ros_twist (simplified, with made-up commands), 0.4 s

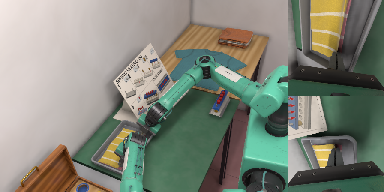R 646 -177 24, 46 -7 -89, -88 12 -46, 3. L 674 31 23, 45 -6 -89, -88 12 -46, 2. Base. Camera 171 901 1200, 30 -73 -62, -94 -33 -6

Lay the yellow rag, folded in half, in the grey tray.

right_twist: {linear: {x: -0.001, y: 0.000, z: 0.002}, angular: {x: 0.00, y: -0.01, z: 0.00}}
right_gripper: {position: 0.018}
left_twist: {linear: {x: -0.001, y: -0.001, z: 0.001}, angular: {x: 0.00, y: -0.01, z: 0.00}}
left_gripper: {position: 0.018}
cmd_vel: {linear: {x: 0.000, y: 0.000}, angular: {z: 0.000}}
